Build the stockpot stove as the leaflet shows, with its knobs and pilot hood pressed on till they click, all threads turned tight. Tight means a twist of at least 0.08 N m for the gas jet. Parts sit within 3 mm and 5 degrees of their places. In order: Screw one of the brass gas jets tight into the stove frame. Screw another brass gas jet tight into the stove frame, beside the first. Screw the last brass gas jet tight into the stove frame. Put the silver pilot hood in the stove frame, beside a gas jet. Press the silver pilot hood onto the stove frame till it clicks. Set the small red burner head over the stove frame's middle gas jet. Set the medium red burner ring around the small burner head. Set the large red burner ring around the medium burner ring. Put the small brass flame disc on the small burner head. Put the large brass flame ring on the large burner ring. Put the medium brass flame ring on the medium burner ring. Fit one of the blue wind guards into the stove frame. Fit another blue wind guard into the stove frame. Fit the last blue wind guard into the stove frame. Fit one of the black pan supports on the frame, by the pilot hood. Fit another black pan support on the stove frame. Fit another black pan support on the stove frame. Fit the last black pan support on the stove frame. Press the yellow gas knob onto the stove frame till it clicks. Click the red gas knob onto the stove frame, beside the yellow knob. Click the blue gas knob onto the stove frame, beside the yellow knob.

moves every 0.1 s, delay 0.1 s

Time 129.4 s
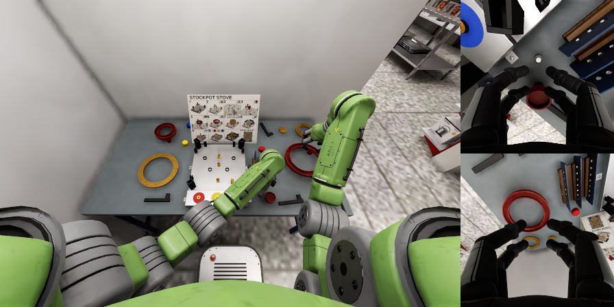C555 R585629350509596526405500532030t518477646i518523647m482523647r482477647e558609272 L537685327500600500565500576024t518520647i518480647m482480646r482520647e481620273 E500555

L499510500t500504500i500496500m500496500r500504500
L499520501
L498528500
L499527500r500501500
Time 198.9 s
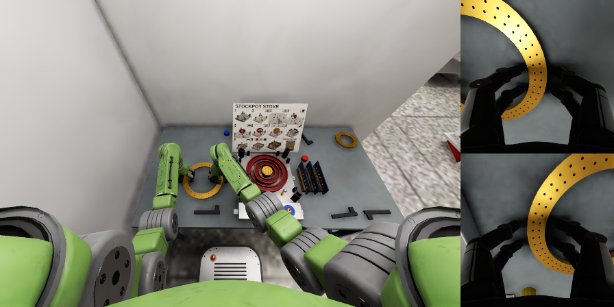C556 R486704349495600500400495501051t518467646i518533646m482533646r482467647e527626283 L437704349505600500400505501045t518531647i518470646m482469646r482531646e446631273 E500555

hold
hold
hold
Rt500505500i500495500m500495500r500505500 Lt500494500i500505500m500505500r500495500
Rt500511500i500489500m500489500r500511500 Lt500489500i500511500m500511500r500490500
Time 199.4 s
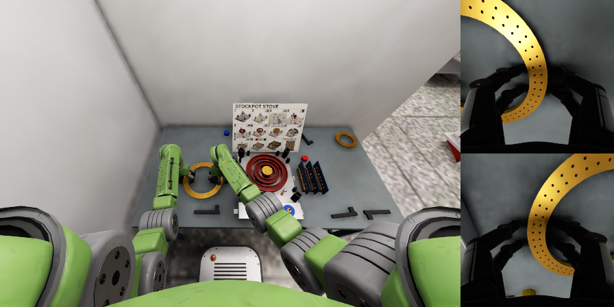C555 R486704349495600500400495501050t518467646i518533646m482533646r482467646e527626283 L437704349505600500400505501045t518531647i518470646m482470646r482531646e446631274 E500555

Rt500511500i500488500m500488500r500512500 Lt500488500i500512500m500512500r500489500
Rt500511500i500488500m500488500r500512500 Lt500488500i500512500m500512500r500489500
Rt500511500i500488500m500488500r500511500 Lt500492500i500511500m500512500r500489500
Rt500511500i500492500m500495500r500511500 Lt500495498i500507498m500507498r500495499
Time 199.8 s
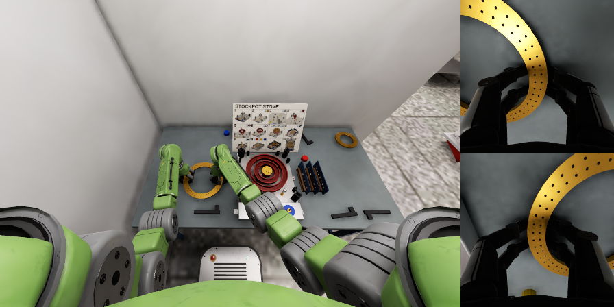C555 R486705349494600500400494501025t518480647i518521647m482521647r482480647e527626283 L437704349505600500400505501024t518520648i518480647m482480647r482520647e446631273 E500555

Rt500509496i500486494m500486494r500513495 Lt500484493i500522490m500522490r500481492
Rt500519490i500471485m500471485r500527486 Lt500474487i500535480m500535480r500467482
Rt500526485i500460476m500460476r500536478 Lt500471484i500538477m500538477r500463478
Ri500462478m500462478 Lt500472485r500464479
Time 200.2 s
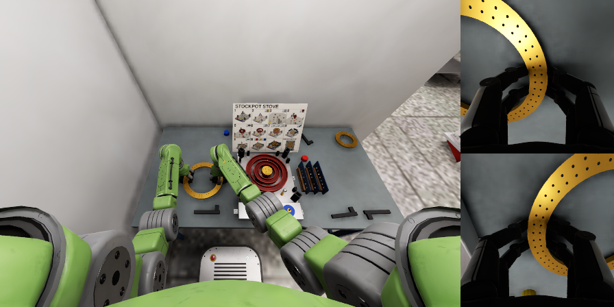C555 R486705349494600500400494501021t518482646i518519647m482519646r482482646e527626283 L437704349505600500400505501021t518519647i518482647m482481647r482518646e446631273 E500555

R501493500t500525487r500535480 L501493499
R503481500 L503482499r500465480
R513466500 L513467501
R528455500 L528454500
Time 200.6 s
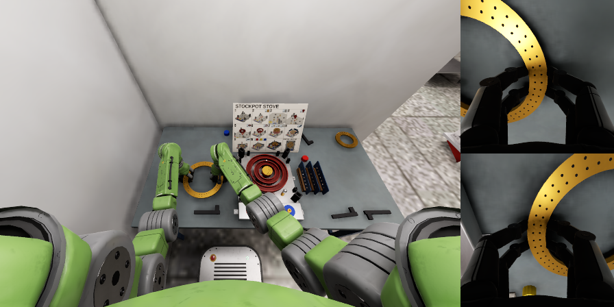C556 R487700348495600500400495501021t518482646i518519646m482519646r482482646e528626282 L438700349505600500400505501021t519518646i518482646m482482646r482518646e447631272 E500555

R543448500500500500500 L543447500
R552446501 L552446501e513487506
R559454502 L559454502
R565465503 L565466503
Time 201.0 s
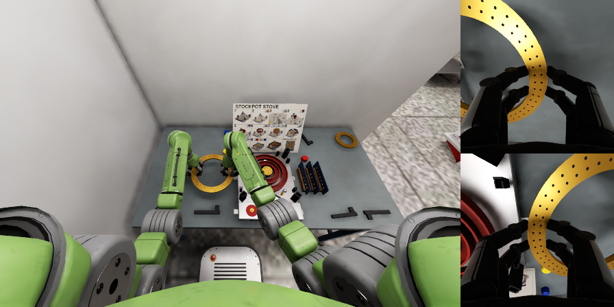C555 R504681349494600501400494501021t518482646i518519646m482519646r482482646e535624278 L455681350504600500400504501021t519518646i518482646m482482646r482518646e450627272 E500555

R570479503 L570480502
R573489503 L573489503
R574496502 L574496502
R575499501 L575499501
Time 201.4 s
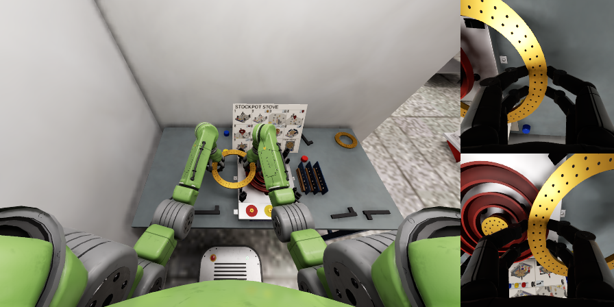C556 R532675351494600500400494501021t518482646i518519646m482519646r482482646e544622274 L484674351504600500400504501021t519518646i518482646m482482646r482518646e459622276 E500555

R574502501 L574502501
R573506501e521496506 L573506502
R564508501e520495508 L564508501
R550506501e516495509 L550507501
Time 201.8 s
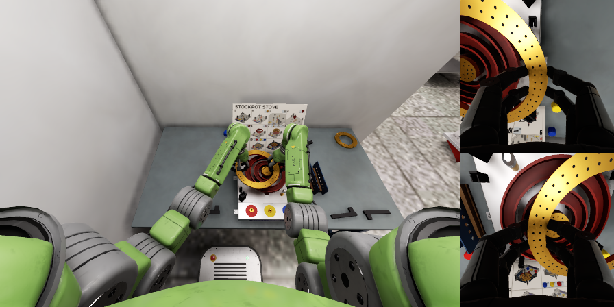C556 R562677352494600500400494501021t518482646i518519646m482519646r482483646e553621275 L513677352504600500400504501021t519518646i518482646m482481646r482518646e471618284 E500555

R531503500 L531504500
R512499500 L512500499
hold
hold
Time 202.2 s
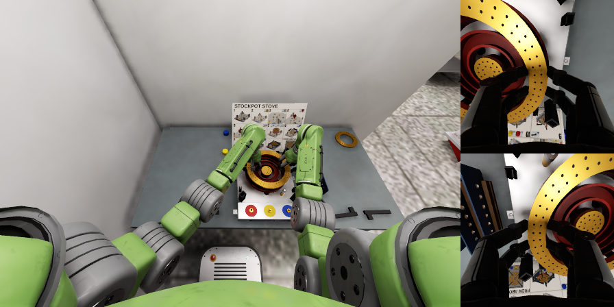C556 R573678352494600500400494501021t518482646i518519646m482519646r482483646e557619276 L524678352504600500400504501021t519518646i518482646m482481646r482518646e478615287 E500555

hold
R498506498 L498507499
R497515498 L497516498
R497517498 L497517498
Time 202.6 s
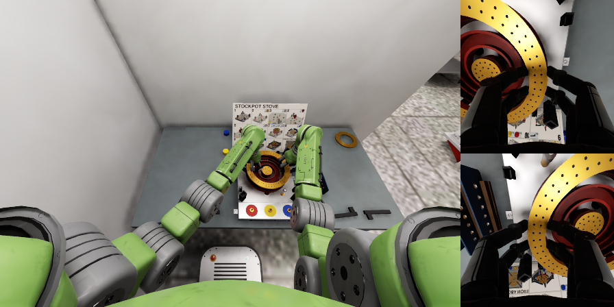C556 R573680352495600500400495501021t518482646i518519646m482519646r482483646e557619277 L524680352505600500400505501021t519518646i518482646m482482646r482518646e479615288 E500555

R497511499 L497511499
R498504498 L498505499
R498500498
hold
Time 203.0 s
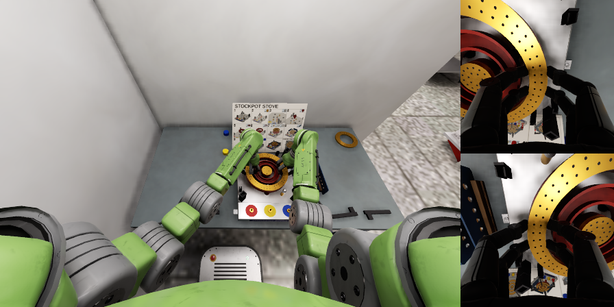C556 R572685352495600500400495501021t518482646i518519646m482519646r482482646e557622276 L524685352505600500400505501021t519518646i518482646m482482646r482518646e478617287 E500555

hold
R499500499t500519491i500470485m500470485r500527486 L499500499t500479491i500530485m500530485r500472487
Rt500507498i500489497m500489497r500510497 Lt500493498i500511497m500511497r500490497
R499499498t500499500i500501500m500501500r500500501 Lt500501500i500499500m500499500r500501500
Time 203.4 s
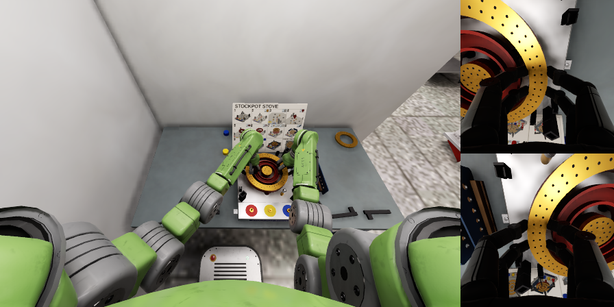C556 R572685352495600500400495501021t519482646i518519646m482519646r482482646e557622277 L524685353505600500400505501021t519518646i518482646m482481646r482518646e478617287 E500555

Rt500499500r500499500 Lt500501500i500499500m500499500
Rt500499500i500502500m500502500r500499500 Lt500501500i500499500m500499500r500501500
Rt500498500i500502500m500502500r500499500 Lt500502500i500499500m500499500r500502500
Rt500497500i500503500m500503500r500497500 Lt500504500i500496500m500496500r500504500
Rr500497499 Lt500504499i500495499m500496499r500504500
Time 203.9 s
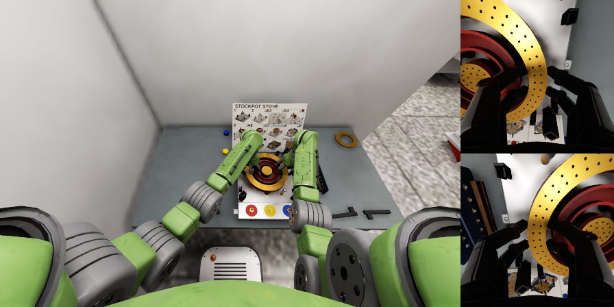C556 R572685352495600500400495501027t519479646i518522647m482522647r482480647e557622277 L524685353505600500400505501027t519521647i518479647m482478647r482521646e479617288 E500555

Li500497499
Ri500502500m500502500r500499500 Lt500501500i500499500m500499500
R499497499t500501500 L499496499
R501487499i500502500 L497487499
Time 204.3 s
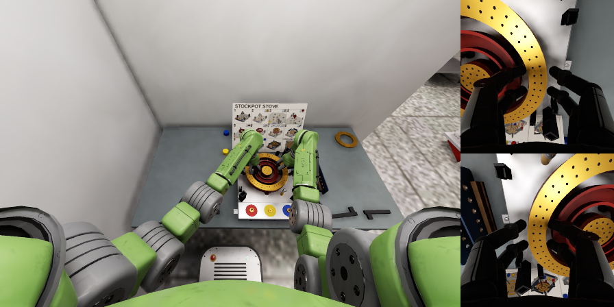C555 R572685352495600500400495501031t519477646i518523647m482523646r482477646e557622277 L524685353505600500400505501034t519525646i518475646m482475646r482524646e479617288 E500555

R508477500t500500499r500499500 L492476499
R529472500500500499500t500499500 L474468499502499500500
R550475500500500498500t500498500 L455466499504499501500
R565482501t500498501r500499500 L443464499505498501500
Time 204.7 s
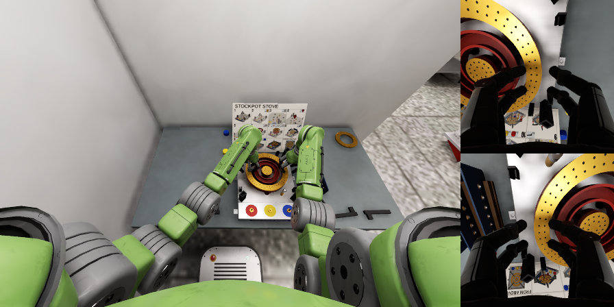C556 R577678352495600500400495501032t519477646i518525647m482525646r482476646e559619277 L519677353505600501400505500034t519525646i518475647m482475647r482525646e476616285 E500555

R570490501500500498500 L439462500506498502500
R572496501500499497500 L437462500506498502500
R570498501500499496500 L437462500505498502500
R558499501 L438462500505498502500
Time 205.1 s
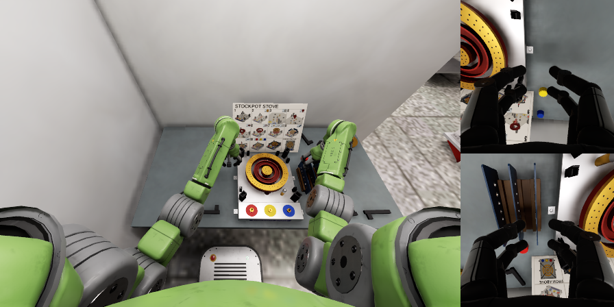C555 R606673353497600500400497500034t519475647i518525647m482525646r482475646e571613285 L496662353504599511400504498034t519525646i518475647m482475647r482525646e464617277 E500555

R543498501 L438462501505498502500
R522499500 L436462500505498502500
L436461500506498502500e483492496
R498499498e499498500 L436462500506498502500e484493500
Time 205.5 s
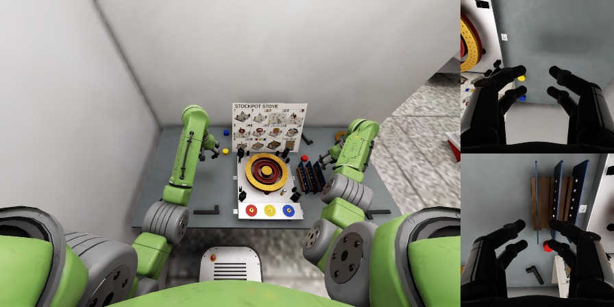C556 R624673354499600500400499500034t519475647i518525647m482525646r482475646e581609290 L473648354502598517400503496034t519525646i518475647m482475647r482525646e455614272 E500555

L439464500505498502500
L450470500504499502500
R500501499500500499500 L464478499503499502500
L481488499502499501500
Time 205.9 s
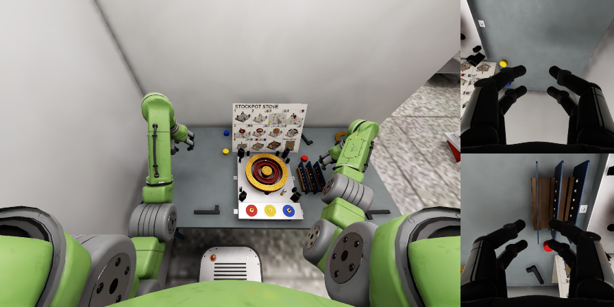C555 R625673354499600500400499500034t519475647i518525647m482525646r482475646e581609290 L447632355500597526400501494034t519525646i518475647m482475647r482525646e449611272 E500555

L493495499
R499499499
hold
hold
